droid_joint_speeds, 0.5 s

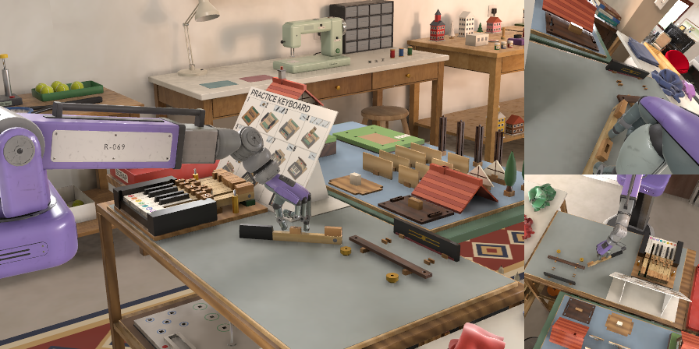R joints -10 78 71 -33 -57 63, 677 38 52, 0 1 -100, 76 -64 -1, 19, tips 15 21 122, 15 74 123, 6 36 87, -9 32 79, -18 32 70. Torso joints 687. Base. Camera -86 -1384 714, 41 86 -31, 90 -44 -4

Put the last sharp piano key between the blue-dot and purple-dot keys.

[0.00, -0.01, 0.001, 0.00, 0.01, 0.00, 0.92, 0.000, 0.013, 0.000, 0.003, -0.022, -0.003, 0.000, 0.000, 0.000, 0.000, 0.000, 0.000, 0.000, 0.000, 0.000, 0.000, 0.000, 0.000, 0.000]
